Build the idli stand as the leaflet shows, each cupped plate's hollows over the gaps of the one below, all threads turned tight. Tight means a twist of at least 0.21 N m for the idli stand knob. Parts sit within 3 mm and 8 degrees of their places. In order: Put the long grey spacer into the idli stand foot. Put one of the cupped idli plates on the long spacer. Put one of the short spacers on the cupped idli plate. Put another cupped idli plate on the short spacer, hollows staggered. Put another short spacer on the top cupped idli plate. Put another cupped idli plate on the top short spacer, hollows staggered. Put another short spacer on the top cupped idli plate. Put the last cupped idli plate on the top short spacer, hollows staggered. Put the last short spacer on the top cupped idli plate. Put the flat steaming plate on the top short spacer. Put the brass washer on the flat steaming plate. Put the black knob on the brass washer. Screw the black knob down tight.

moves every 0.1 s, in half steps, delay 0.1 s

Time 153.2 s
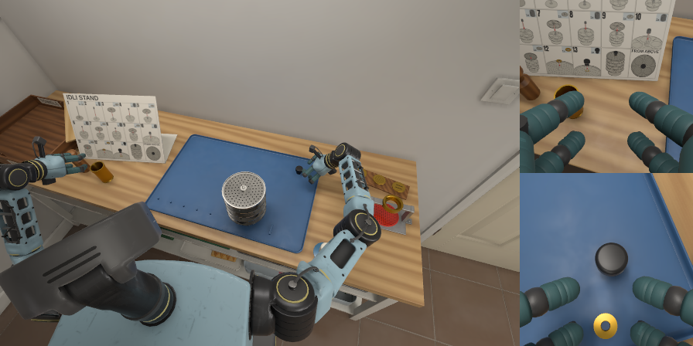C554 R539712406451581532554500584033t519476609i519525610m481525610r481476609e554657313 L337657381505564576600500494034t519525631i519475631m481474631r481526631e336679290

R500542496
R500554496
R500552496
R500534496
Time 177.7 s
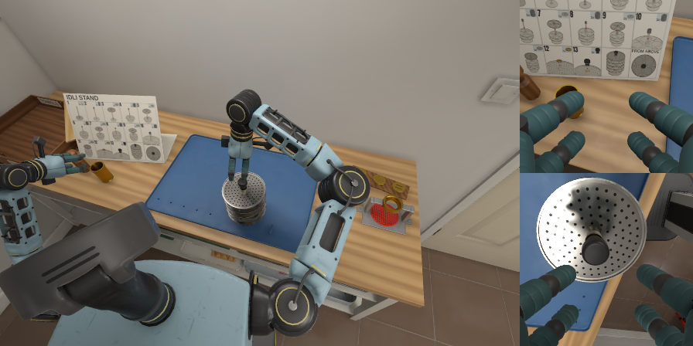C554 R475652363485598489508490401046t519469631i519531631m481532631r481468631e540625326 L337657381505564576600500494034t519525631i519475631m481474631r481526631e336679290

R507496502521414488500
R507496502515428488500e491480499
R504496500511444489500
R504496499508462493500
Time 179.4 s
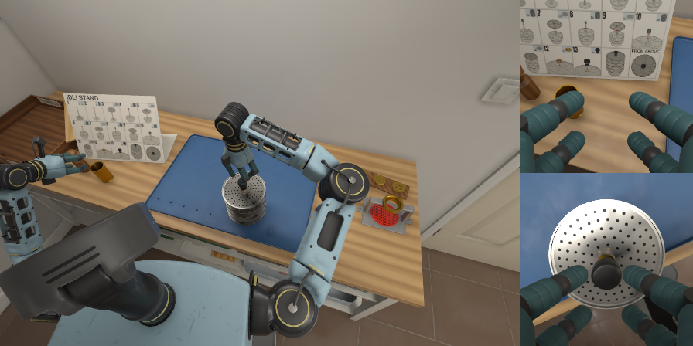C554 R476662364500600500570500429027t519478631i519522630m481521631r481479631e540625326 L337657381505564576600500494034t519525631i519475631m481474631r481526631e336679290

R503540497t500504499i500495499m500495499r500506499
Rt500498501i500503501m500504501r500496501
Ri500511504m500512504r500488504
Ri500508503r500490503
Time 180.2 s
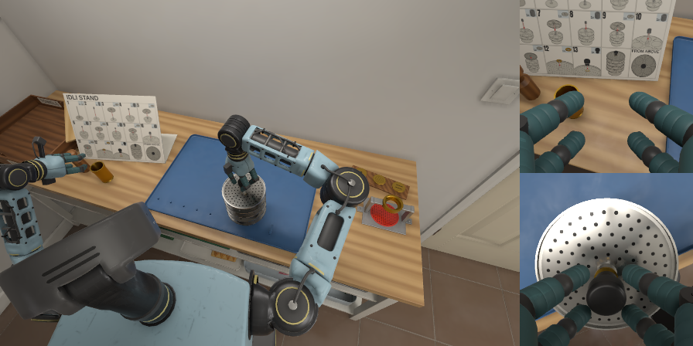C554 R476668364500600500570500429023t519480631i519519631m481520631r481480631e541627326 L337657381505564576600500494034t519525631i519475631m481474631r481526631e336679290

Rt500504500r500505500
Rt500504500i500495500m500495500r500505500
Rt500504500r500505500
Rt500506498i500490496m500490496r500511496
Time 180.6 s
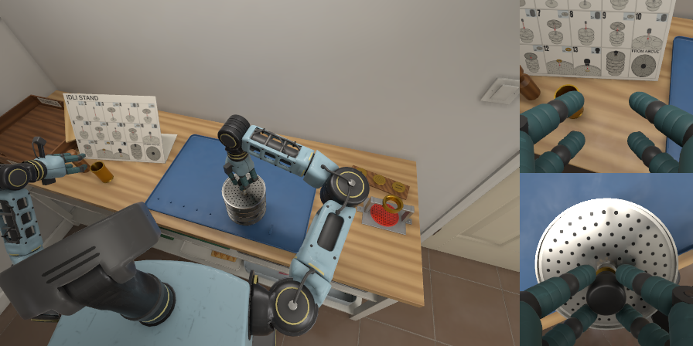C554 R476668364500600500570500429011t519486631i519513631m481514631r481486631e541627326 L337657381505565576600500494034t519525631i519475631m481474631r481526631e336679290

Rt500502500i500499500m500498500r500502500
Rt500504498i500493497m500492497r500508496
Rt500506498i500489496m500489496r500512495
Ri500489496
Ri500491497
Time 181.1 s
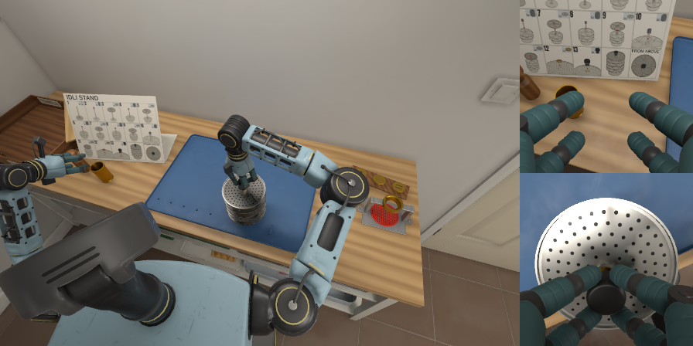C554 R476668364500600500570500429004t519490630i519509630m481510630r481489630e541627326 L337657381505564576600500494034t519525631i519475631m481474631r481526631e336679290

Ri500493497m500491496r500510496
R501498497500512500500t500503499i500494498m500493497r500508497
R501500497500538500500t500502500i500495499m500494498r500507498
R501500497500570500500i500496499m500495499
R501500497500600500500t500501500i500497499m500496499r500506498e501490497
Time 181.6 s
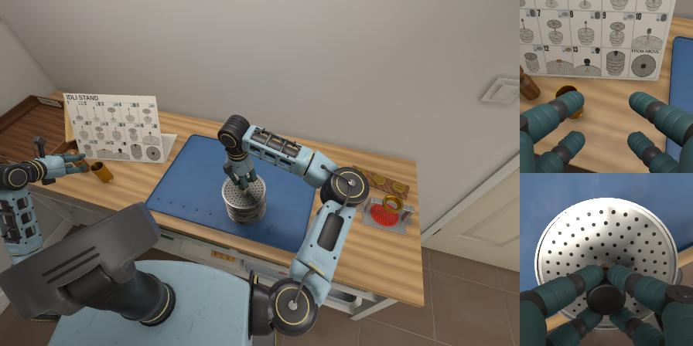C554 R476668364500600500561500421002t519490630i519508630m481510630r481489630e541627326 L337657381505564576600500494034t519525631i519475631m481474631r481526631e336679290

R502500499500622500500i500498499m500497499r500504499
R502500499500634500500t499500500i500499499
R502500499500638500500m500498499r500503499
R501500497500638500500t500499500i500500499m500498499r500502499e501490497
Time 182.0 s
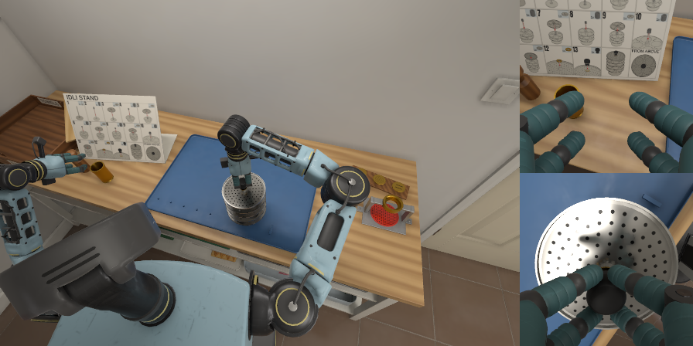C554 R476668364500600500497500400003t519490630i519509630m481511631r481489631e541626326 L337657381505564576600500494034t519525631i519475631m481474631r481526631e336679290

R501500497500640500500i500501500m500499499r500501499
R501500497500640500500t500499500
R502500499500640500500t500501500i500499500m500497499r500503499e502484495
R502500499500640500500t500503499i500495499m500494498r500506498
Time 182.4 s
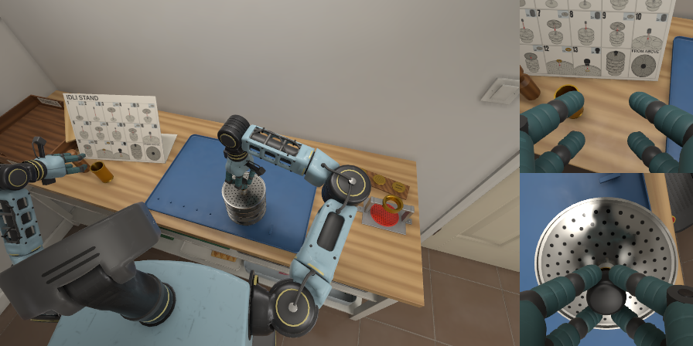C554 R476668364500600500433500425005t519489630i519510630m481512630r481489631e541625325 L337657381505564576600500494034t519525631i519475631m481474631r481526631e336679290

R502500499500640500500t500504498i500493497m500492497r500508497
R502500499500640500500t500503499i500494498
R502500499500640500500t500502499i500496498m500495498r500506498e500486496
R504500499500640500500t500501500i500497499r500505498
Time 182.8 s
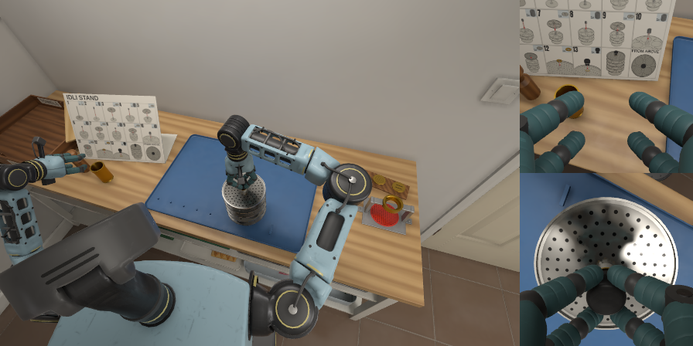C554 R476669364500600500400500496002t519490630i519508630m481510630r481490630e541622325 L337657381505564576600500494034t519525631i519475631m481474631r481526631e336679290

R504500499500638500500m500496499
R504500499500638500500i500498499r500504498
R504500499500640500500t500501500m500497499r500504499e500486496
R504500499503640501500i500499500r500503499
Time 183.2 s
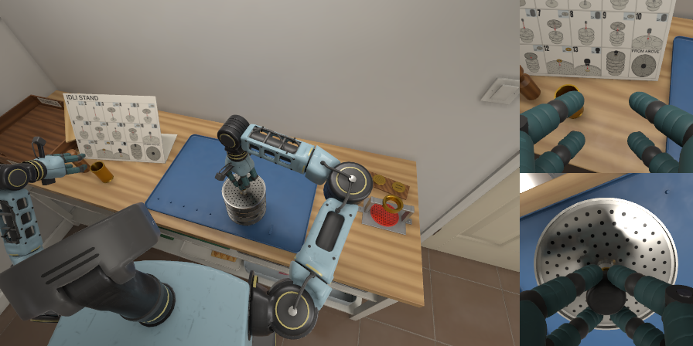C554 R476669364500600499435501576003t519490630i519509630m481511630r481490630e541620324 L337657381505565576600500494034t519525631i519475631m481474631r481526631e336679290

R504500499502640499500t499500500m500498499
R503500497500640500500t499499500i500500501r500502499e498482494
R501500497500640500500m500499500
R504500499501640502500t500499500i500501500m500499500r500501500
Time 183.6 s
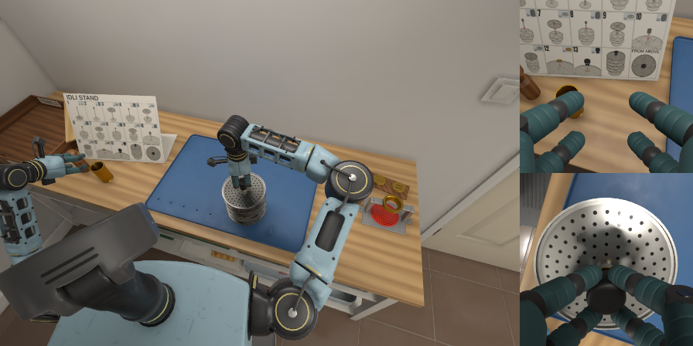C554 R476669364500600500509500600004t518489630i519509630m481511630r481489631e541617323 L337657381505564576600500494034t519525631i519475631m481474631r481526631e336680290

R503500497501640502500e498482494
R503500497500640500500t500501500i500500499m500497499r500503499
R503500497500640500500t500502499i500498499m500496498r500504498
R501500497500638500500t500503499i500497499m500495498r500505498
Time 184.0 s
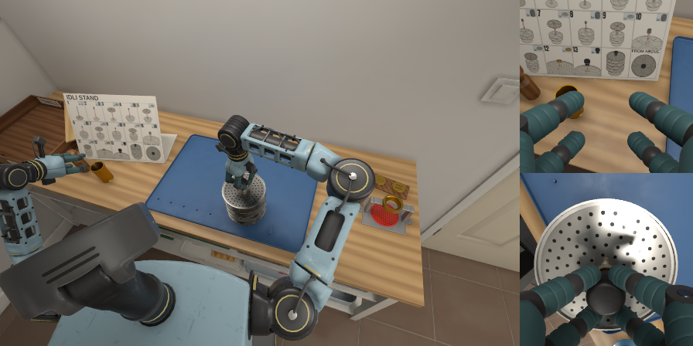C554 R476669364500600500578500562004t519489630i519509630m481511631r481489631e541614322 L337657381505564576600500494034t519525631i519475631m481474631r481526631e336679290

R501500497500630500500t500502499e494482496
R501500497500614500500t500502499i500496498m500495498r500506498
R501500497500588500500
R501500497500552500500m500494498
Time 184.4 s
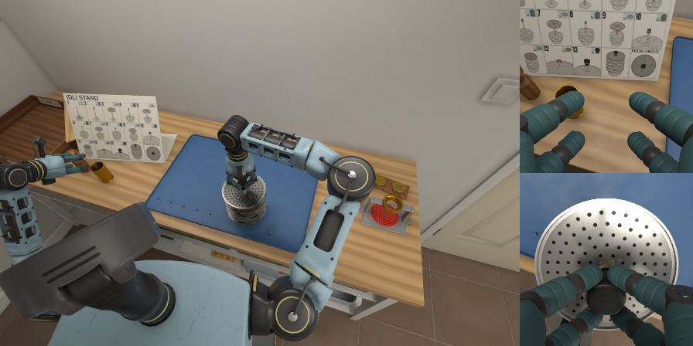C554 R476669364500600500600500495003t519490630i519509630m481511630r481490630e540611321 L337657381505564576600500494034t519525631i519475631m481474631r481526631e336679290

hold
Ri500497499m500495498r500505498
hold
hold
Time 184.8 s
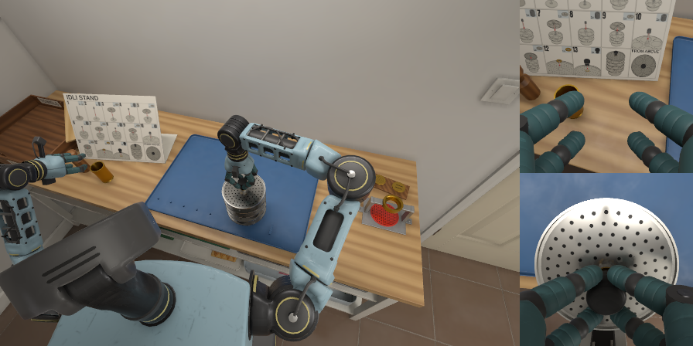C554 R476669364500600500598500480003t519490630i519509630m481511630r481490630e540611321 L337657381505565576600500494034t519525631i519475631m481474631r481526631e336679290

hold
Rt500499500i500499500m500498499r500502499
Rt500495501i500505501m500504500r500496500
Rt500492502i500510502m500508501r500492501
Rt500492501i500511501m500509501r500491501
Ri500510501r500492501
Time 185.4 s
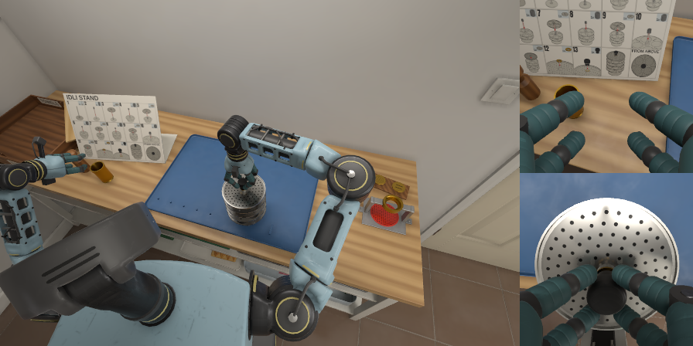C554 R476669364500600500598500480014t519484631i519514631m481515631r481485631e540611321 L337657381505565576600500494034t519525631i519475631m481474631r481526631e336679290

Ri500504500m500503500r500496500
Ri500501500r500499500
hold
Ri500499500
R504498499500498500500
R504498499500476500500
R503500497500448500500
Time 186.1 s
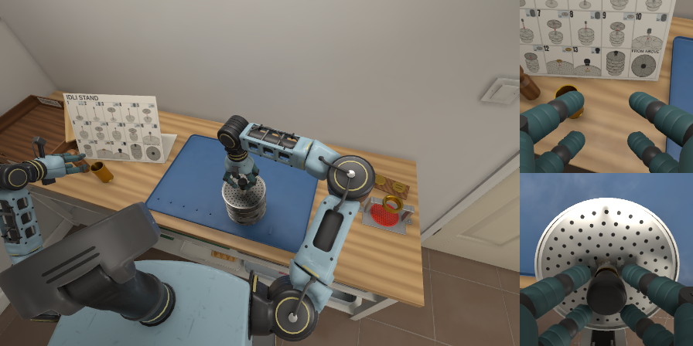C554 R476669364500600500598500480023t519480631i519520631m481519631r481480631e540611321 L337657381505564576600500494034t519525631i519475631m481474631r481526631e336679290

R501500497501412502500e501510504
R501500497501386502500
R501498497500368500500
R501500497502362499500e502518506
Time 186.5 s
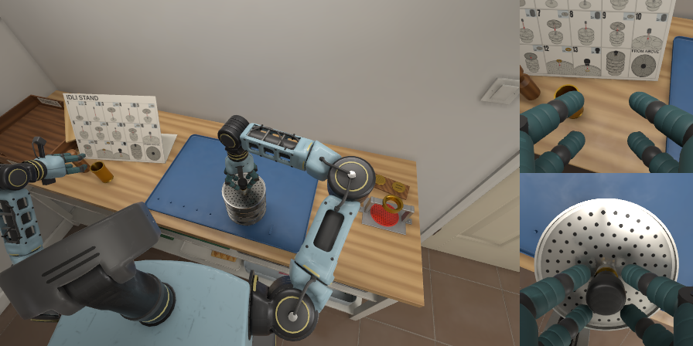C554 R476669364500600500598500521023t519480631i519519631m481519631r481480631e541613322 L337657381505565576600500494034t519525631i519475631m481474631r481526631e336679290

R502498499502358499500
R501500497500358500500
R503498497500358500500e502516506
R503500497500358500500
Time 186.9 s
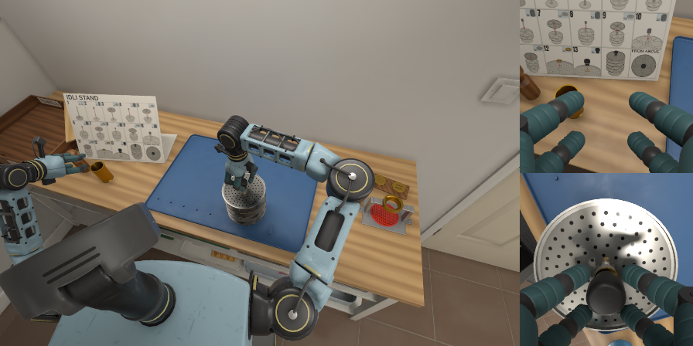C554 R476669364500600500543500590023t519480631i519519631m481519631r481480631e541617323 L337657381505565576600500494034t519525631i519475631m481474631r481526631e336680290

R503500497500358500500
R502500499500358500500e501514504
R502500499500358500500
R502498499500358500500
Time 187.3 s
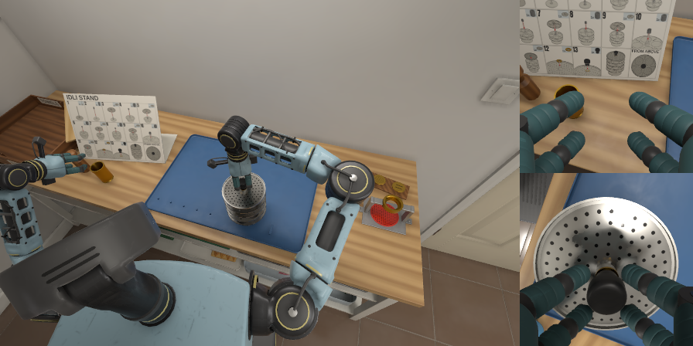C554 R476669364500600500464500593023t519480631i519519631m481519631r481480631e542619324 L337657381505564576600500494034t519525631i519475631m481474631r481526631e336679290

R501500497500358500500
R503500497500358500500e500512504
R503500497500358500500
R501498497500358500500
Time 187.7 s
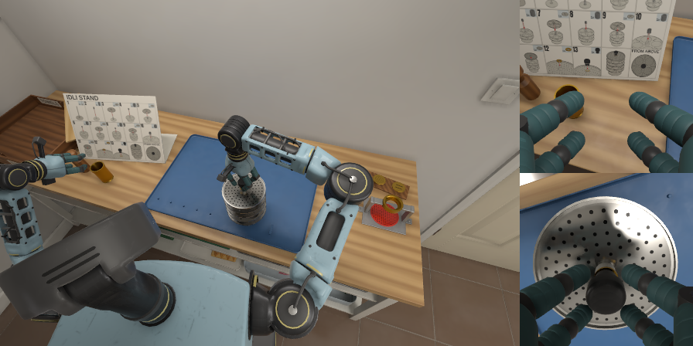C554 R476669364500600500412500547023t519480631i519519631m481519631r481480631e542621324 L337657381505565576600500494034t519525631i519475631m481474631r481526631e336679290

R501498497500358500500
R501500497500358500500e497510503
R501500497500356500500
R503500497502356499500
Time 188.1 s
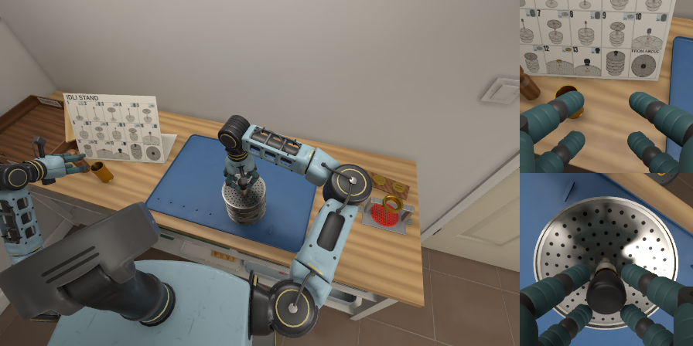C554 R476669364500600500405500467023t519480631i519519631m481519631r481480631e542624325 L337657381505564576600500494034t519525631i519475631m481474631r481526631e336679290

R503500497502358499500
R504498499502358499500e499508503
R502498499500358500500
R501498497500358500500
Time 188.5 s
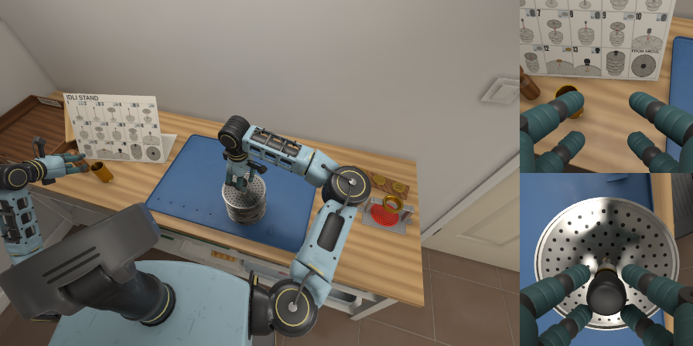C554 R476669364500600500469500405023t519480631i519519631m481519631r481480631e542626325 L337657381505565576600500494034t519525631i519475631m481474631r481526631e336679290

R501500497500358500500e499508503
R501500497500360500500
R501500497500374500500
R501500497500394500500
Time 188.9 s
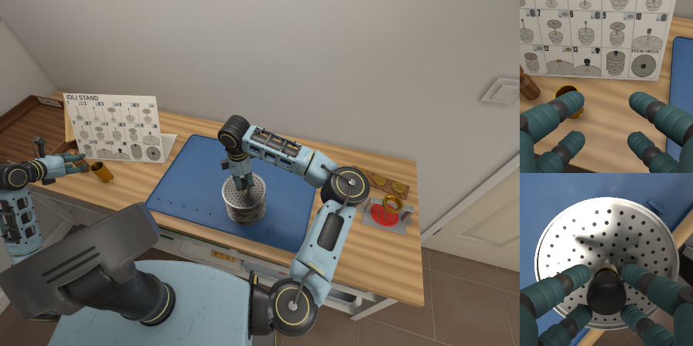C554 R476669364500600500548500412023t519480631i519519631m481519631r481480631e541627326 L337657381505564576600500494034t519525631i519475631m481474631r481526631e336679290

R504500499501430502500
hold
hold
R501498497502496499500
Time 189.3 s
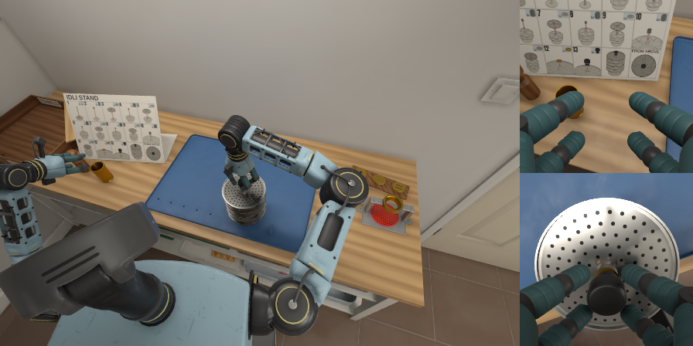C554 R476669364500600500577500437023t519480631i519519631m481519631r481480631e542628326 L337657381505565576600500494034t519525631i519475631m481474631r481526631e336679290

hold
hold
R503500497500500500500t500505500i500495500m500496500r500505500
R503500497
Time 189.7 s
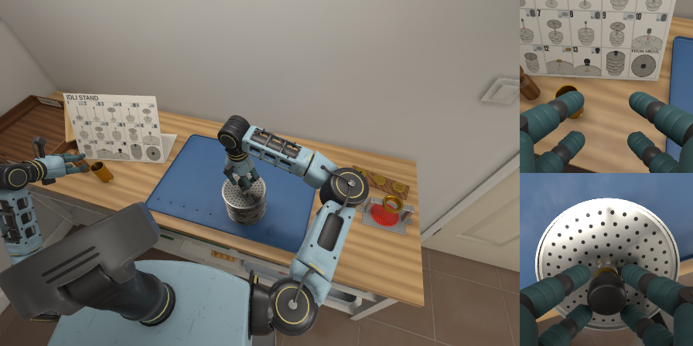C554 R476669364500600500578500437023t519480631i519519631m481519631r481480631e541628326 L337657381505564576600500494034t519525631i519475631m481474631r481526631e336679290

Ri500495500m500496500r500505500
Rt500504500i500496500m500496500r500505500
Rt500502499i500496499m500497499r500504499
Rt500509497i500485494m500486495r500515494
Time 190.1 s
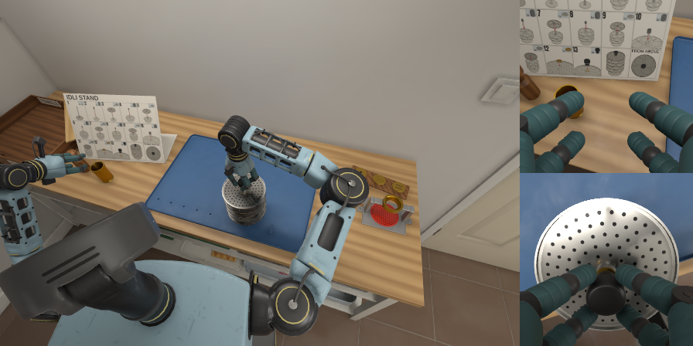C554 R476669364500600500578500438013t519486631i519514631m481515631r481486631e541628326 L337657381505564576600500494034t519525631i519475631m481474631r481526631e336679290

Rt500515492i500476487m500477488r500524487
Rt500510496i500483492m500484493r500517492
Rt500505498i500489495m500491496r500512495
Rt499504499i500491496m500492497r500510496
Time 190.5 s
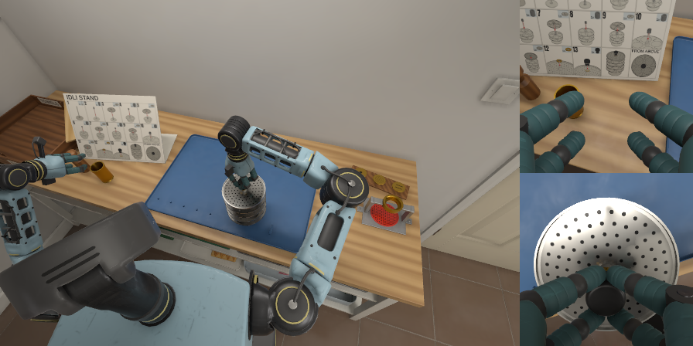C554 R476669364500600500578500437000t519492628i519508629m481508628r481491629e541628326 L337657381505565576600500494034t519525631i519475631m481474631r481526631e336679290

R502498499500512500500t499503499m500493497r500510496
R502498499500538500500t499503499i500492496m500493497r500509496e501490497
R502498499500572500500i500493497m500494497
R501498497500604500500t500502500m500494498r500507497
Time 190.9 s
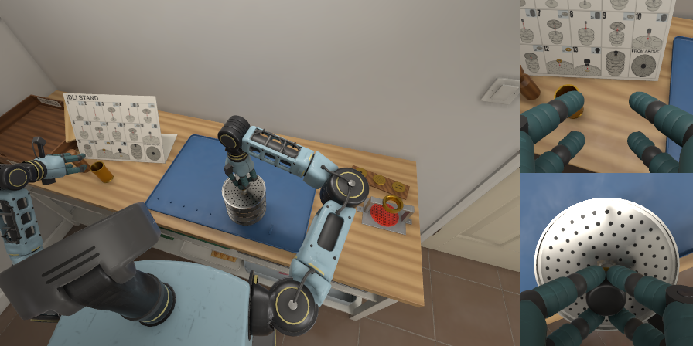C554 R476669364500600500570500429001t519491629i519508629m481509629r481491630e541628326 L337657381505564576600500494034t519525631i519475631m481474631r481526631e336679290

R502498499500626500500i500494498m500495498
R502498499500638500500t500503499i500493497m500494498r500508497e499488498
R502498499500642500500m500493498
R501498497500644500500i500493497r500507497
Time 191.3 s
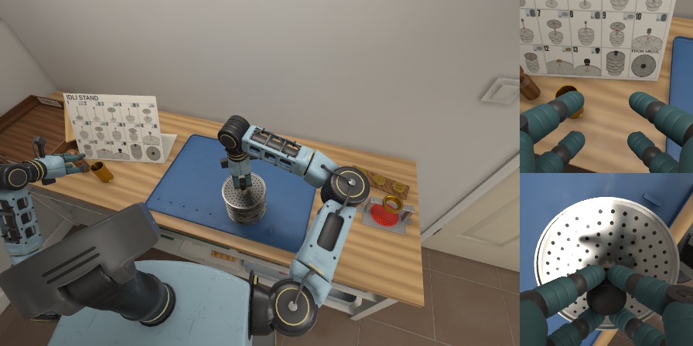C554 R476669364500600500496500400001t519492629i519509630m481510630r481491630e541626325 L337657381505564576600500494034t519525631i519475631m481474631r481526631e336679290

R503500497500644500500t499502500i500494498m500495498r500506498
R503500497500644500500t499501500i500496498m500496498r500504498e501490497
R502500499500644500500t499500500i500497499m500497499r500503499
R502500499500644500500i500498499m500498499r500502499e500482496
